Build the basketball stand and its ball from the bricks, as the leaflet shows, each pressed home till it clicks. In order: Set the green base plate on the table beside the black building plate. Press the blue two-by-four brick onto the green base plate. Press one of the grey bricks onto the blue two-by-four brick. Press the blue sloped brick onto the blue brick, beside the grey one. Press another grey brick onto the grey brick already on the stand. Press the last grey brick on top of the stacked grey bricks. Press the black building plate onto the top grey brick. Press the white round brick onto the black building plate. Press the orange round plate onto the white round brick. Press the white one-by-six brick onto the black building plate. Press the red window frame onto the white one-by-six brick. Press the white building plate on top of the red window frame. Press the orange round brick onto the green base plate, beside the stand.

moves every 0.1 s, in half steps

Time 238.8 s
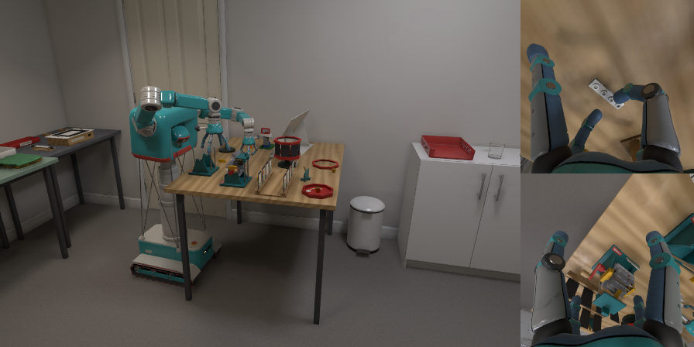C520 R443620677500600500532500595126t500427623i572500623m500572623r428500623e375556652 L479672807500600500600500501026t500520611i592500612m500480611r406500610e455617875

L499530501
L499520499
hold
L499500501
Li504500496
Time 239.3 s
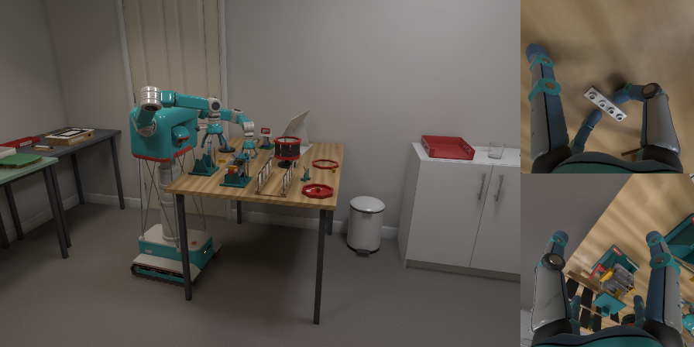C520 R443620677500600500532500595126t500427623i572500623m500572623r428500623e375556652 L479677807500600500600500501026t500520611i592500612m500480611r406500610e455619875

Li505500496
Lt500495500m500505500r498500498
Li504500497
hold
Lt500496500m500505500
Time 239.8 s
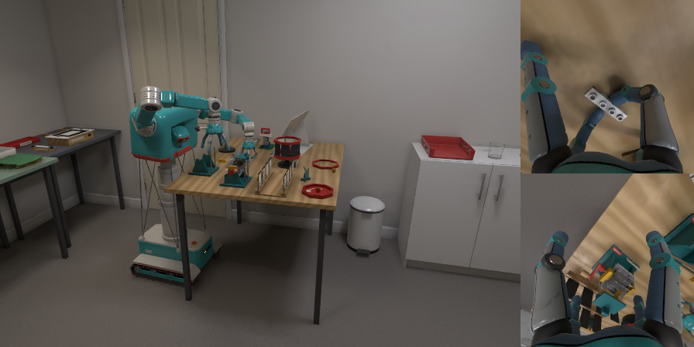C520 R443620677500600500532500595126t500427623i572500623m500572623r428500623e375556652 L479677807500600500600500501017t500515611i596500609m500484611r406500611e455619875

Lt500496500m500505500
Lt500496500
Lt500500499m500501499
Lt500498498i497500502m500504497r499500499
Lt500497497i495500504m500506495r503500502
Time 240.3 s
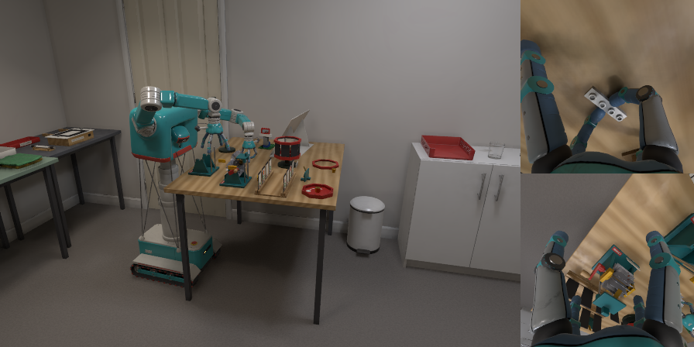C520 R443620677500600500532500595126t500427623i572500623m500572623r428500623e375556652 L479677807500600500600500501013t500513611i596500609m500487611r406500611e455619875

Li495500504m500506496r505500504
Li495500504m500506497r506500505
Li495500504r506500504
Li495500504m500505498r505500504
Lt500496498i495500504r506500504
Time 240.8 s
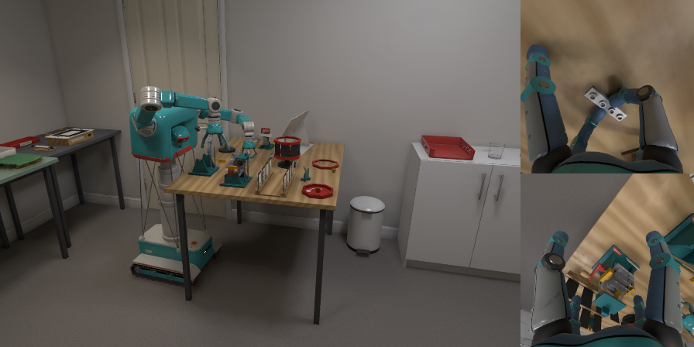C520 R443620677500600500532500595126t500427623i572500623m500572623r428500623e375556652 L479677807500600499600500501011t500513610i591500613m500488610r410500614e455619875

hold
L499494501
L499468501501496501500i494500504m500506497
L502442511500488500500m500506496r506500504
L517424539500474500500i494500504r506500503
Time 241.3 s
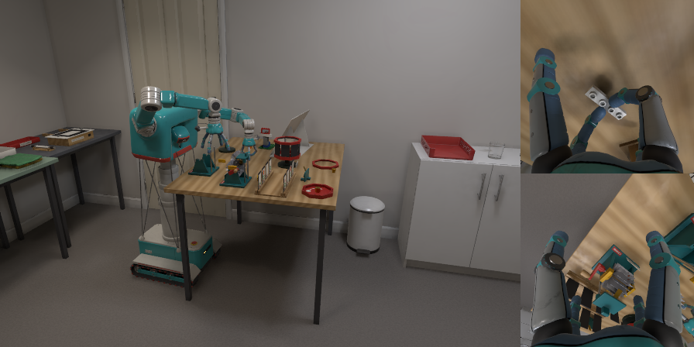C520 R443620677500600500532500595126t500427623i572500623m500572623r428500623e375556652 L480671808500600500600500505011t500512611i586500617m500488611r415500617e455616876

L529418566500462500500t500496498i494500503r505500503
L534418577500458500500
L534420580500458500500i497500502r504500502
L536424582500458500500i496500502
L537428583500458500500
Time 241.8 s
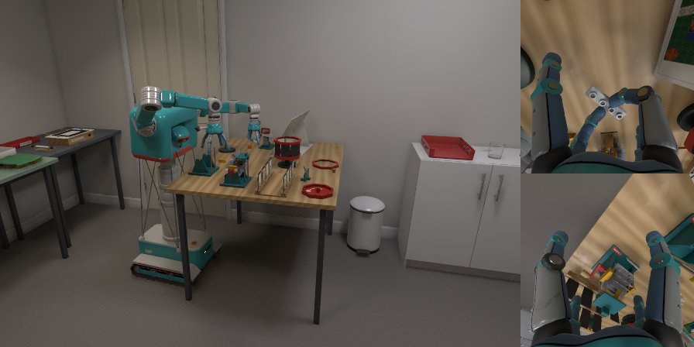C520 R443620677500600500532500595126t500427623i572500623m500572623r428500623e375556652 L489650828500600500591500542011t500512611i580500620m500488611r421500621e450603889

L538434587501458499500i498500501r502500501
L540440592501458499500i499500500r502500501
L541450596500458500500i499500500r502500501
L542458598500458500500
L544462599500458500500
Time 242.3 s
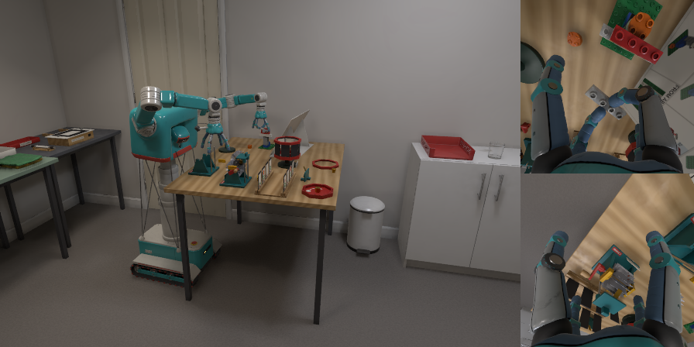C520 R443620677500600500532500595126t500427623i572500623m500572623r428500623e375556652 L501635853500600500567500574011t500512611i576500621m500488611r424500622e443595896

L541472593500460500500
L528504567503464500500
L514530536503470500500
L504526513501484499500
hold
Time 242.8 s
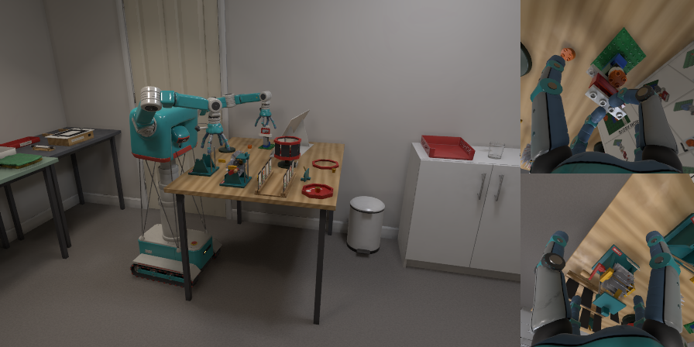C520 R443620677500600500532500595126t500427623i572500623m500572623r428500623e375556652 L507637868500600500543500590011t500512611i576500621m500488611r424500622e442594897

L497496500500500500500
hold
hold
hold
L499498499
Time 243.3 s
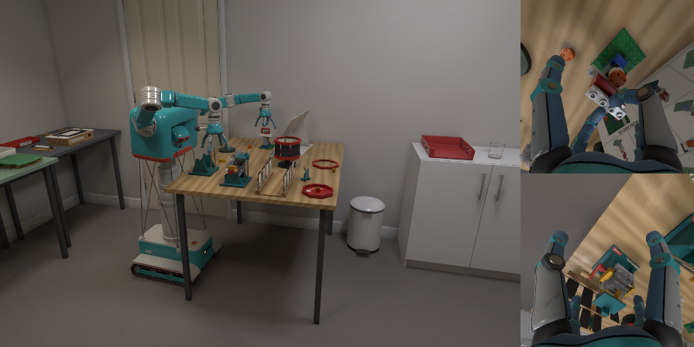C520 R443620677500600500532500595126t500427623i572500623m500572623r428500623e375556652 L507637868500600500543500591011t500512611i576500621m500488611r424500622e442594897

L501502499503498497500
L501506499504498496500
L500506500
L499504501
L499502501
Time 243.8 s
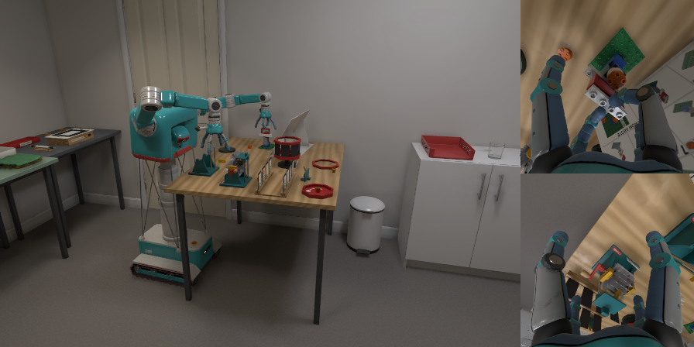C520 R443620677500600500532500595126t500427623i572500623m500572623r428500623e375556652 L508638868501600502542497591011t500512611i576500621m500488611r424500622e442595897

L497502500
L499502499
L500500500
hold
L499500501
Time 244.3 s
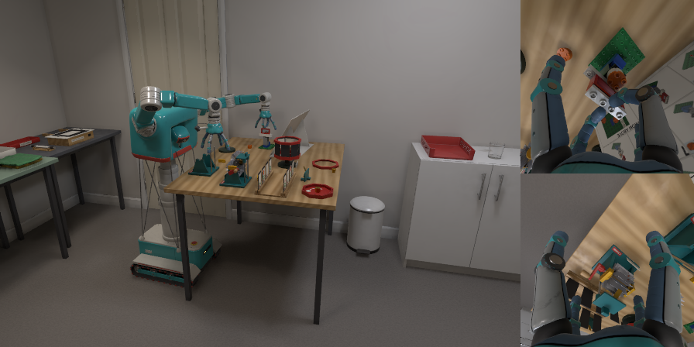C520 R443620677500600500532500595126t500427623i572500623m500572623r428500623e375556652 L508639868501600502542497591011t500512611i576500621m500488610r424500622e442595897

hold
L496500501
L497500500
L499500499
hold
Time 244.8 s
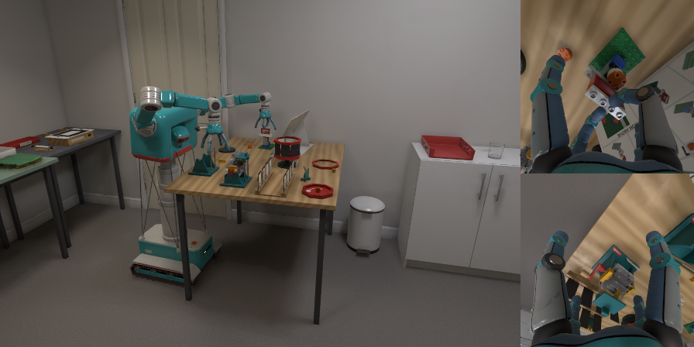C520 R443620677500600500532500595126t500427623i572500623m500572623r428500623e375556652 L508639868501600502542497591011t500512611i576500621m500488610r424500622e442595897

L500500500
hold
hold
Lt500497498i499500500m500504498
Lt500499499i499500500m500502499
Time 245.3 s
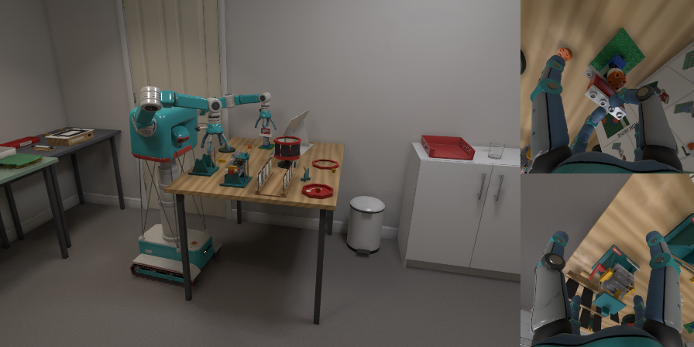C520 R443620677500600500532500595126t500427623i572500623m500572623r428500623e375556652 L508639868501600502542497591011t500512611i576500621m500488610r424500622e442595897

Lt500501500i501500500m500499500
Lt500502500i501500500m500498500
Lt500504500m500496500
Lt500505500m500495500
Lt500506500i509500495m500494500r490500495
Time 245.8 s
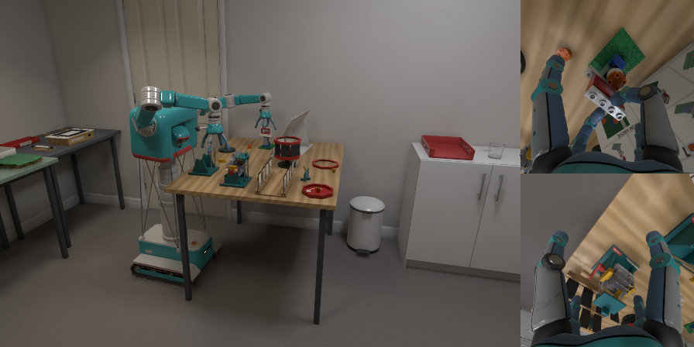C520 R443620677500600500532500595126t500427623i572500623m500572623r428500623e375556652 L508639868501600502542497591017t500516611i576500621m500485610r424500622e442595897

Li513500492m500495501r486500492
Li514500492m500497501r486500491
Li513500491r490500493
L499492501r492500493
L499474501i505500496r494500495
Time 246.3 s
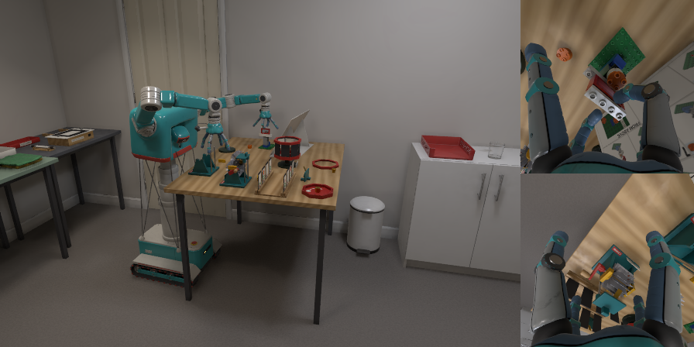C520 R443620677500600500532500595126t500427623i572500623m500572623r428500623e375556652 L508639868501600502542497591026t500520611i593500611m500481611r408500612e442595897

L497456500i503500497
L497466500
Lr499500499
Li503500497
hold
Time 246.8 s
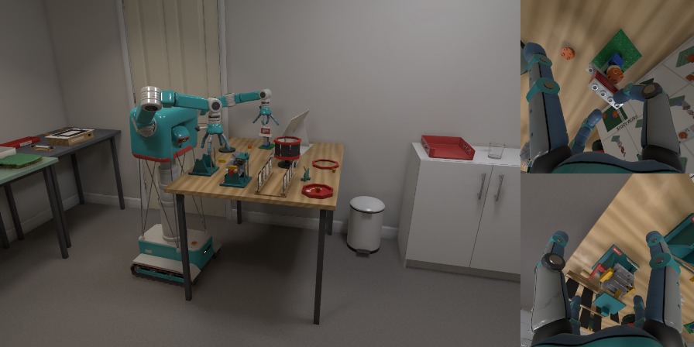C520 R443620677500600500532500595126t500427623i572500623m500572623r428500623e375556652 L508633868501600502542497591026t500520611i594500611m500481611r404500609e442593897

L497498500500504500500t500496500i503500498m500504500
L497498500500526500500t500490500m500505500
L499500501501548501500
L499500501500556503500t500496500m500505500
L497500500499558501500t500497500m500505500
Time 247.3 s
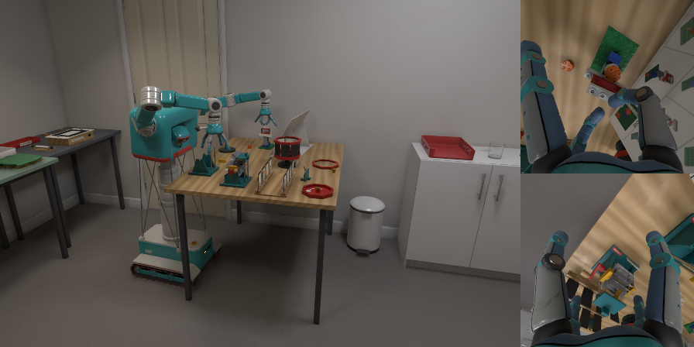C520 R443620677500600500532500595126t500427623i572500623m500572623r428500623e375556652 L508634868501600502570498571012t500511611i596500609m500486611r404500609e442593897

L497500500499560501500m500505500
L497500500500560500500t500496497i499500501m500505496r501500501
L497500500500560500500t500499500i501500500m500502500r499500500
L499500501500560503500
L499500501500558503500
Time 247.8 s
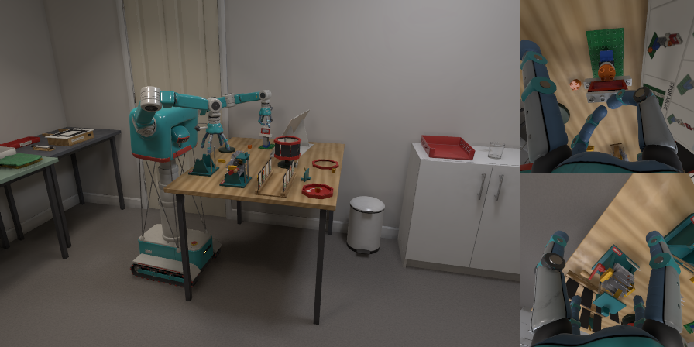C520 R443620677500600500532500595126t500427623i572500623m500572623r428500623e375556652 L507634868500600501598500522006t500509611i596500609m500490611r404500609e442594897

L499500499500558500500
L497498500499560499500
L497498500499560501500
L497500500499558501500
L497502500499554501500
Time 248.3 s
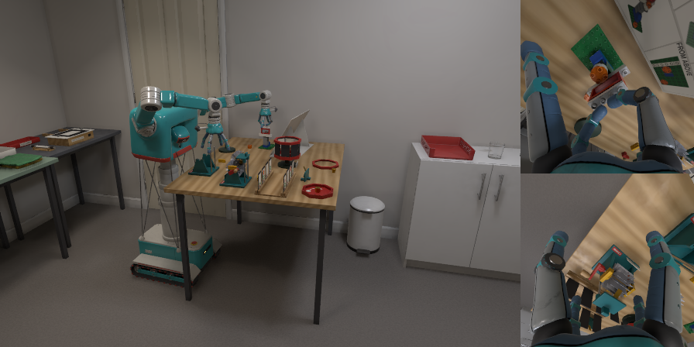C520 R443620677500600500532500595126t500427623i572500623m500572623r428500623e375556652 L507635868500600500595500468006t500509611i595500609m500490611r405500610e442594897

L499504501500534500500
L499510501500512500500
L497516500
L497520500
L499524501500500500500t500501501
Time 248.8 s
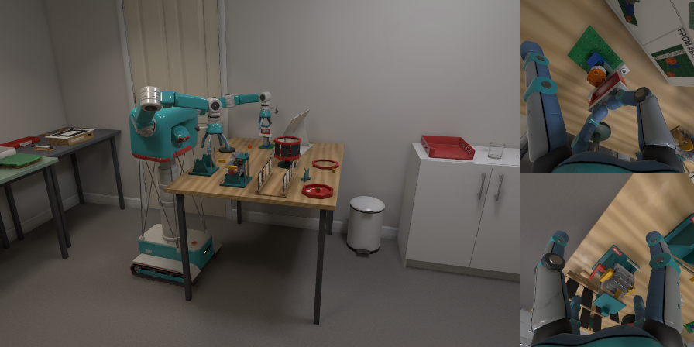C520 R443620677500600500532500595126t500427623i572500623m500572623r428500623e375556652 L507638867500600500591500458003t500508609i595500609m500492609r405500610e442595898

L500528503
Lt500503503m500498503
L499520501t500502502i501500499m500499502r499500499
L499506501t500499501i499500501m500503500r501500501
L499490501t500496499i496500503m500507497r503500503
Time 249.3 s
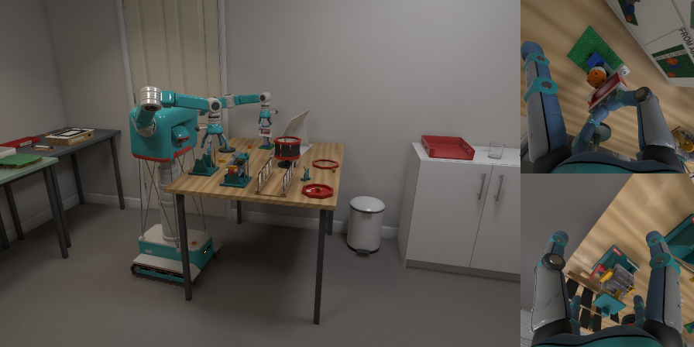C520 R443621677500600500532500595126t500427623i572500623m500572623r428500623e376556652 L507638867500600500591500458000t500507608i595500610m500494608r406500610e442596898

L499480501t500495498i494500505m500509495r506500505
L499476501t500503503i502500498m500496504r498500498
L499482501
Lr497500497
Li503500497r497500497
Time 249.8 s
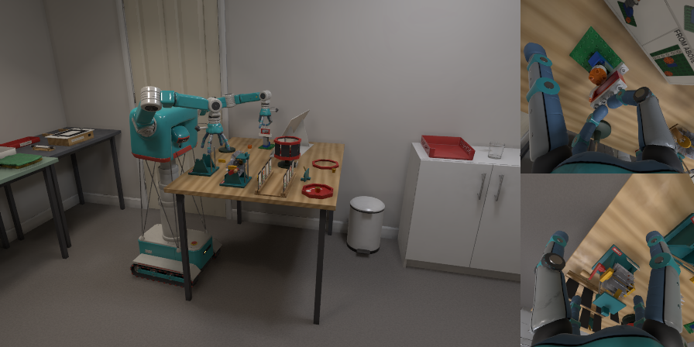C520 R443620677500600500532500595126t500427623i572500623m500572623r428500623e375556652 L507635868500600500591500458005t500509611i593500611m500491611r407500612e442594897

Lr497500497
Li503500497m500499500r498500498
L499488501i502500498
L499476501
L497476500r498500498
L499486499i502500498
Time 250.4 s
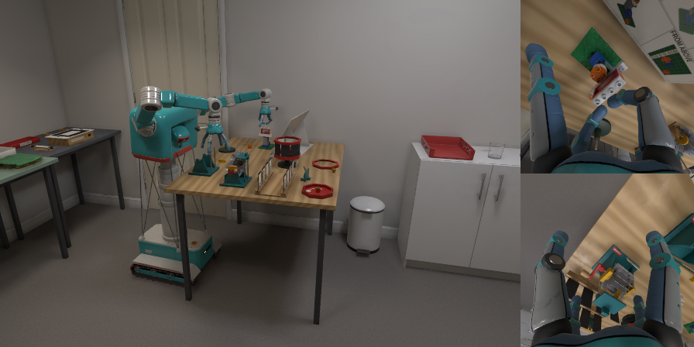C520 R443620677500600500532500595126t500427623i572500623m500572623r428500623e375556652 L507632868500600500591500458006t500510611i593500612m500490611r409500613e442593897

hold
L499498501i502500498r496500497
Li506500495r492500493
Lt500503503i504500496m500497503r494500495
Lt500518511i498500501m500482511r502500501
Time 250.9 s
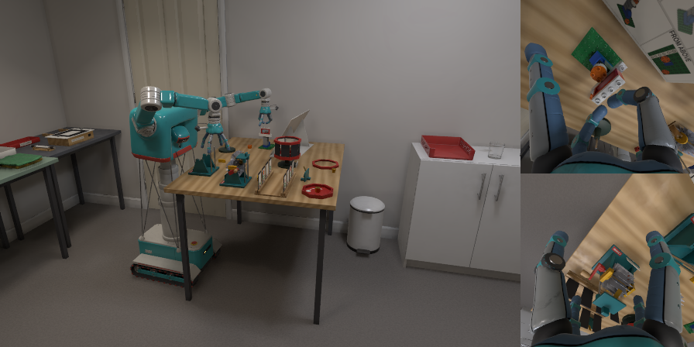C520 R443620677500600500532500595126t500427623i572500623m500572623r428500623e375556652 L507632868500600500591500458007t500510612i594500611m500490612r406500610e442593897

Lt500537515i487500508m500459515r513500509
Lt500551511i482500511m500444510r520500512
Lt500544503i484500508m500455503r518500510
Lt500531497i491500503m500469496
Lm500486496
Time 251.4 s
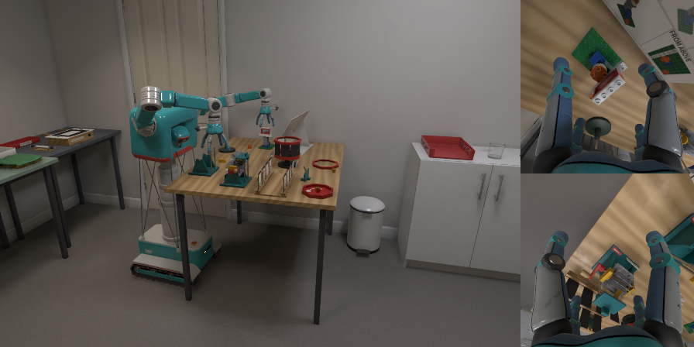C520 R443620677500600500532500595126t500427623i572500623m500572623r428500623e375556652 L507632868500600500591500458119t500566625i572500625m500434625r425500622e442593897

hold
Lt500501499i501500498m500499499r502500500
L497484500t500491499i493500499m500509499r510500500
L497464500t500488500i488500500m500512500r512500500
L493454493500508500500t500489500i488500500m500511500r512500500
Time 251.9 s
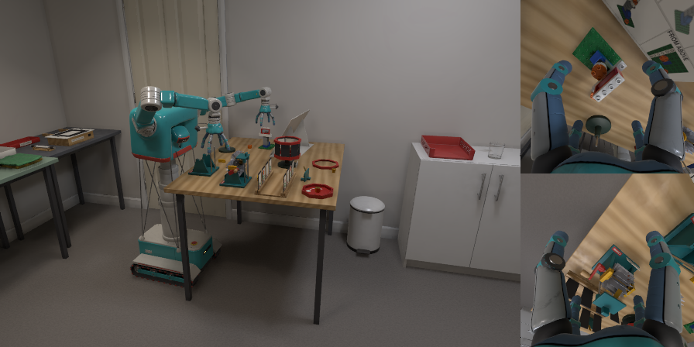C520 R443620677500600500532500595126t500427623i572500623m500572623r428500623e376556652 L507628868500600500591500458116t500565623i565500623m500436623r435500623e443592896

L484456480500522500500t500492500i489500500m500511500r511500500
L474466469500534500500t500494500i489500500m500512500r512500500
L467480465500540500500t500495500i488500500m500512500r512500500e490484507
L464498462500546500500t500495500i488500500m500511500r512500500e486484511
L462516462500550500500t500494500i488500500m500512500r512500500
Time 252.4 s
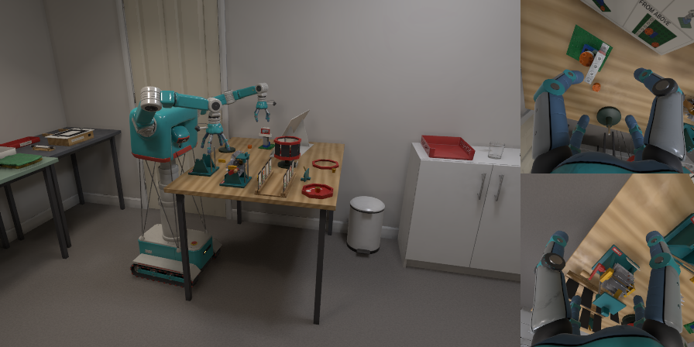C520 R443620677500600500532500595126t500427623i572500623m500572623r428500623e375556652 L500622860500600500573500432090t500555624i549500623m500451623r451500623e441588897

L457528469499556501500t500492500i488500500m500512500r512500500
L454534480499562501500t500491500i488500500m500512500r512500500
L456532494499560499500t500491500i490500500m500510500r510500500
L460528510499556499500t500492500i495500500m500505500r505500500
L461530526500556500500t500489500i496500500m500504500r504500500
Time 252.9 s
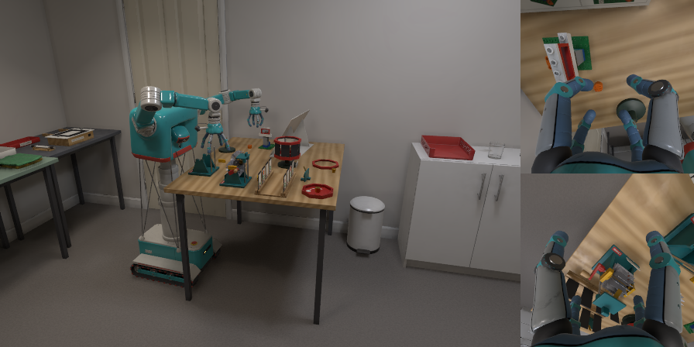C520 R443620677500600500532500595126t500427623i572500623m500572623r428500623e376556652 L489631856500600500526500404063t500543624i534500623m500466623r466500623e434588903

L461538540500560500500t500499499i497500499m500503499r503500499
L462544547500558500500t500492498i486500496m500514496r514500496
L466548548500552500500t500495500i499500500m500501500r501500500
L475556540500540500500t500491499i491500498m500509498r509500498
L482564528501528501500t500483495i482500493m500518493r518500493
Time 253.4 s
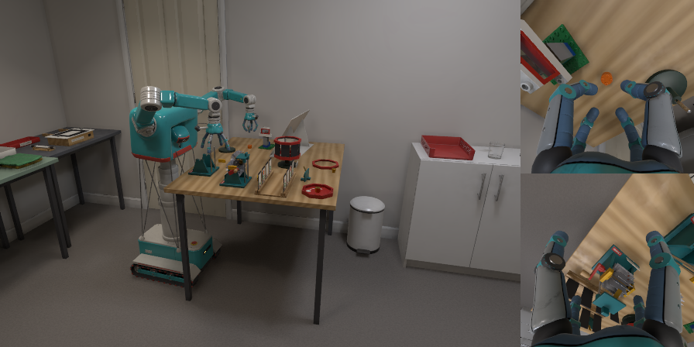C520 R443620677500600500532500595126t500427623i572500623m500572623r428500623e376556652 L480644867500600500478500402046t500533623i527500622m500473622r473500622e422583910

L490572518500518500500t500499500i505500501m500495501r495500501
L494578511500510500500
L496572507500506500500
L497558503
L500534500
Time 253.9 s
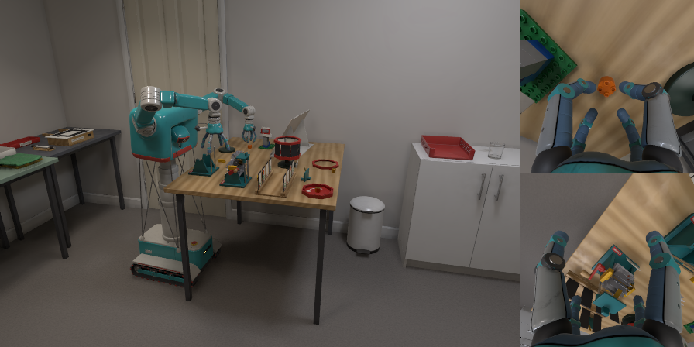C520 R443620677500600500532500595126t500427623i572500623m500572623r428500623e375556652 L478664870500600500468500405049t500531623i531500623m500469623r469500623e422588911

L499512499i501500500m500499500r499500500
hold
hold
L499500501
L500512500
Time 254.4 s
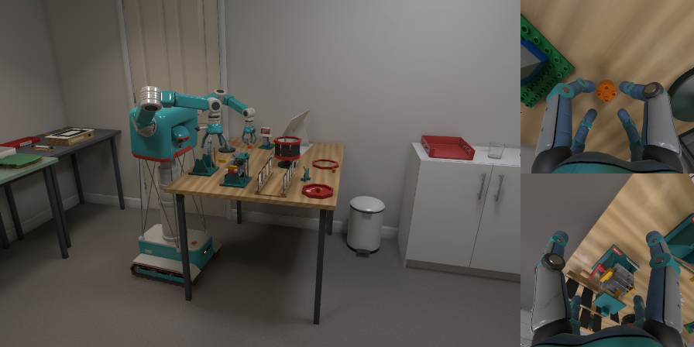C520 R443620677500600500532500595126t500427623i572500623m500572623r428500623e375556652 L478666870500600500468500405050t500531623i532500623m500468623r468500623e423589911

L501526499
L500528500
L500522500
L500510500
hold
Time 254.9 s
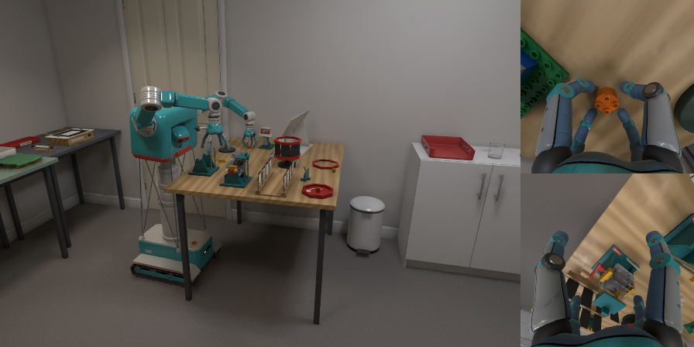C520 R443620677500600500532500595126t500427623i572500623m500572623r428500623e375556652 L479672870500600500468500405050t500531623i532500623m500468623r468500623e424593911

L499498501
hold
Lt500496500i496500500m500504500r504500500
Lt500489500i488500500m500512500r512500500
Lt500489500
hold
Lt500493497i490500496m500510496r510500496
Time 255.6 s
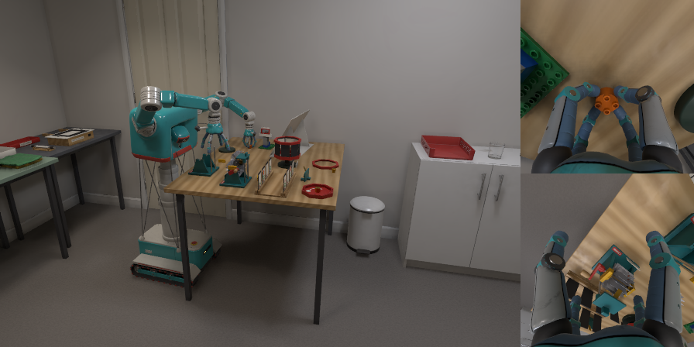C520 R443620677500600500532500595126t500427623i572500623m500572623r428500623e376556652 L479672870500600500468500405030t500521623i522500623m500478623r478500623e424593911

Lt500485493i479500489m500522489r521500489
Lt500477487i468500479m500532479r531500479
Lt500477486i468500478m500533478r532500478
Lr531500479
Lr530500480
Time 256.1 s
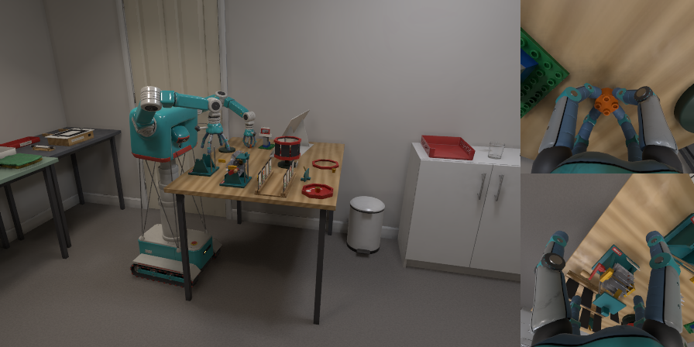C520 R443620677500600500532500595126t500427623i572500623m500572623r428500623e376556652 L479672870500600500468500405025t500519622i520500622m500480622r481500621e424593911

hold
Lt500479487
hold
L499492501
L500468500
L500440500
L500412503500502500500
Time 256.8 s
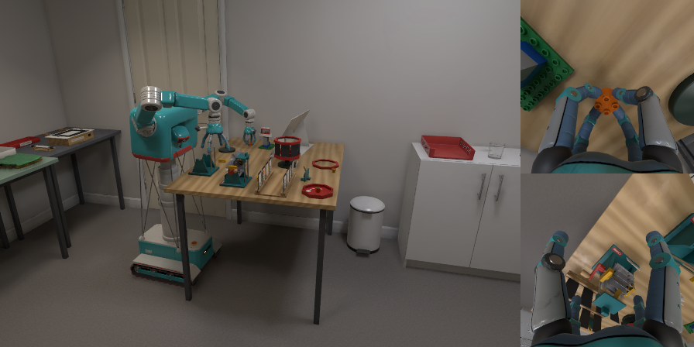C520 R443620677500600500532500595126t500427623i572500623m500572623r428500623e376556652 L479666870500600500468500405025t500519622i520500622m500480622r481500621e423590911

L505396511500504500500
L520398530500504500500
L537412551
L550432568499504501500
L561450574
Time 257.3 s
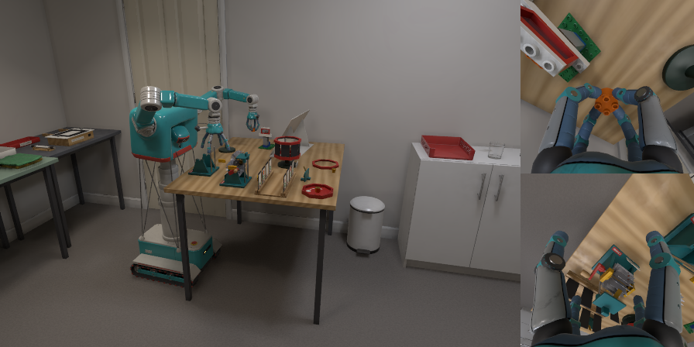C520 R443620677500600500532500595126t500427623i572500623m500572623r428500623e376556652 L486642880500600500465500406025t500519622i520500622m500480622r481500621e421583911

L579468563500504500500
L592484542501504499500
L602504512501504499500
L602520486501504501500
L593544473503504500500
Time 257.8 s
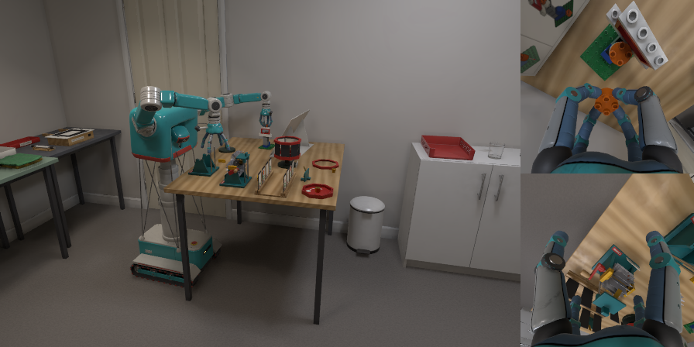C520 R443620677500600500532500595126t500427623i572500623m500572623r428500623e375556652 L511640888499600499462499408025t500519622i520500622m500480622r481500621e441596899

L577566471501504499500
L549588482501504499500
L523600492501504499500
L506590500
L500568500501502499500
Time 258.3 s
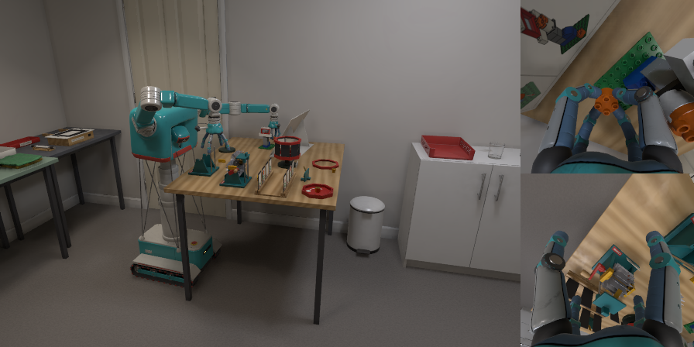C520 R443620677500600500532500595126t500427623i572500623m500572623r428500623e375556652 L523663884499600499459499409025t500519622i520500622m500480622r481500621e451607886

L499536501
L500510500
L499498501
hold
hold
L501502501i468499479m501532478r530499481
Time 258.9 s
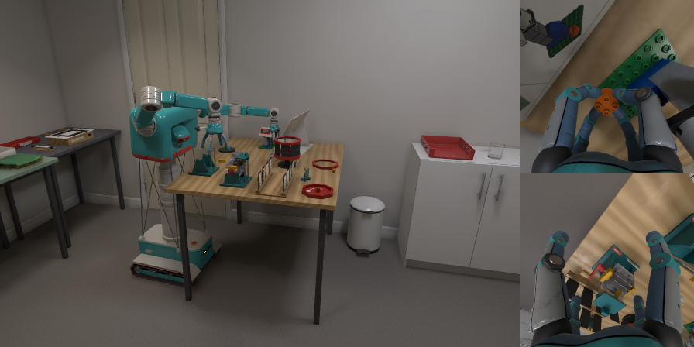C520 R443620677500600500532500595126t500427623i572500623m500572623r428500623e375556652 L523668884499600500458500409025t500519622i520500622m500480622r481500621e451610885

L503508503
L501508501
L500504500
L499502501
L499502501
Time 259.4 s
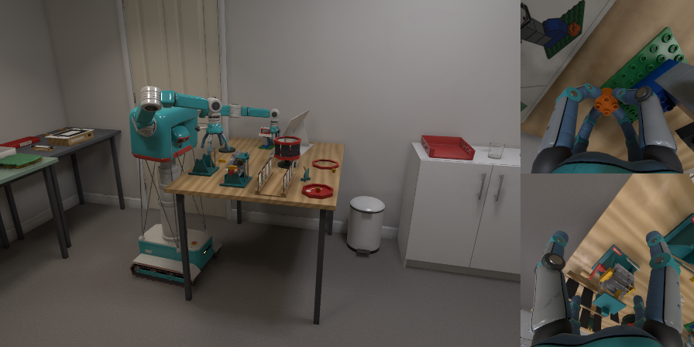C520 R443620677500600500532500595126t500427623i572500623m500572623r428500623e376556652 L524670884500600500458500409025t500519622i520500622m500480622r481500622e452611884

hold
Li468499479m501532478r530499481
hold
L496500501i468499479m501532478r530499481
L497500500i468499479m501532478r530499481
Li468499479m501532478r529499481
L499500499i468499479m501532478r529499481
L500500500i468499479m501532478r529499481
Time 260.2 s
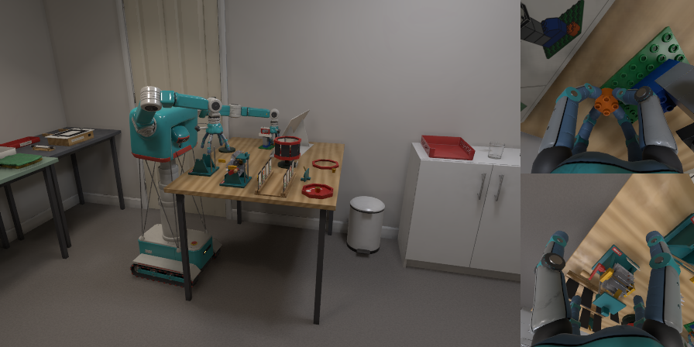C520 R443620677500600500532500595126t500427623i572500623m500572623r428500623e376556652 L524670884500600500458500409025t500519622i520500622m500480622r481500622e452611884

Li468499479m501532478r530499481
L499502501i468499479m501532478r530499481
L499508501i468499479m501532478r530499481
L497518500i468499479m501532478r529499481
L497524500i468499479m501532478r529499481
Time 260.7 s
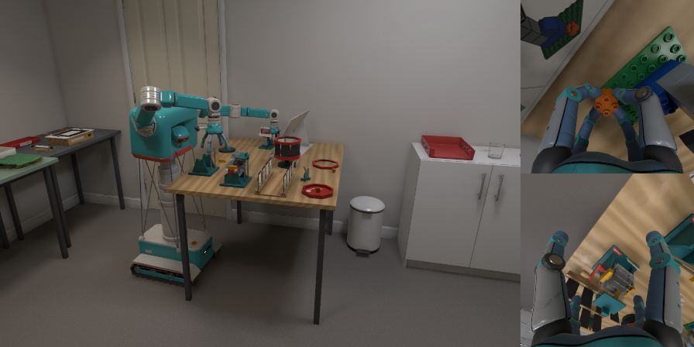C520 R443620677500600500532500595126t500427623i572500623m500572623r428500623e375556652 L524671884500600500458500409025t500518621i520500622m500480622r481500621e452611884

L499528501i468499479m501532478r529499481
Li469499479m502532478r529499481
Lm500531479r531500479
L499510501
L499498501
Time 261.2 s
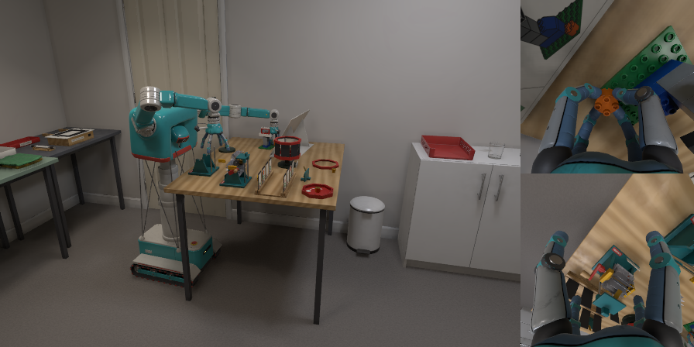C520 R443621677500600500532500595126t500427623i572500623m500572623r428500623e376556652 L524671884500600500458500409025t500519621i520500621m500480621r481500621e452611884

L499496501
L497496500
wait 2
Lt500483491i475500486m500525486r524500486
Lt500494497i491500496m500509496r509500496
Lt500501500i501500500m500499500r499500500
Lt500502500i502500500m500498500r498500500
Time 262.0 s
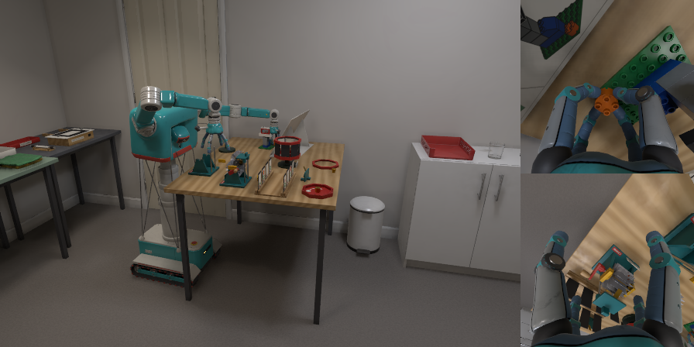C520 R443620677500600500532500595126t500427623i572500623m500572623r428500623e375556652 L524671884500600500458500409029t500520622i521500622m500478622r479500622e452611884

Lt500503500i503500500m500497500r497500500
Lt500504500i503500500m500497500r497500500
Lt500506500i506500500m500495500r494500500
Lt500506501i505500501m500495501r494500501
Li504500501r495500501
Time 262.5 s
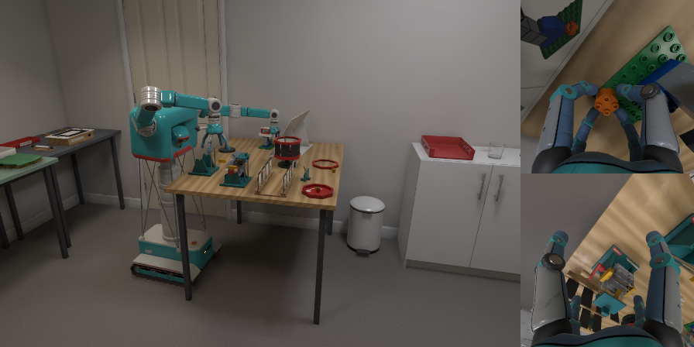C520 R443620677500600500532500595126t500427623i572500623m500572623r428500623e375556652 L524671884499600500458500409041t500527622i527500622m500473622r474500622e452611884

Lm500497501
L500494500
L500482500i501500500r499500500
L499466501t500501500
L499458501
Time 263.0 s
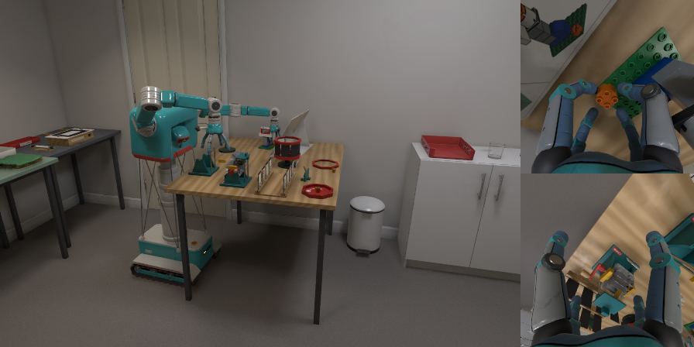C520 R443620677500600500532500595126t500427623i572500623m500572623r428500623e375556652 L524667884499600500458500409044t500529623i529500623m500471623r471500623e452609885

L499462499
L497476500
L499490501
hold
hold
